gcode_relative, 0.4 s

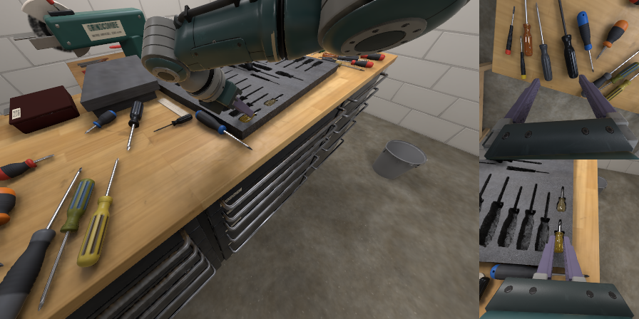R 416 -311 54, 6 -71 -71, -100 -9 1, 16. L 388 298 124, 8 -3 -100, 42 -91 6, 80. Camera 157 -53 283, 48 -44 -76, -68 -74 0

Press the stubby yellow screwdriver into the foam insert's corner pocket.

T1 G91 G1 X0.0 Y-0.3 Z-2.0 A0.0 B0.0 C0.0 S8.5
